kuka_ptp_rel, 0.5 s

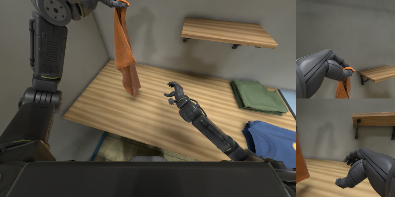R joints 7 37 -34 132 -13 -55 93, 492 -111 205, 55 53 -64, 83 -41 37, 50, tips 12 8 104, 18 71 105, 3 70 105, -10 71 102, -23 73 92. L joints 63 34 -24 105 70 -51 35, 580 85 552, 30 -81 -50, -73 14 -67, 0, tips 16 -33 104, 19 -43 106, 2 -40 107, -11 -39 102, -23 -40 92. Torso joints 783. Base. Head 0 55. Camera 126 0 642, 57 0 -82, 0 -100 0

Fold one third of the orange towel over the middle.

R: PTP_REL {A1 -5.89, A2 -5.05, A3 5.09, A4 4.42, A5 -1.47, A6 0.19, A7 11.03}
R: GRIP(49.8)
L: PTP_REL {A1 -2.13, A2 -2.43, A3 -3.34, A4 6.44, A5 -17.29, A6 -1.62, A7 13.42}
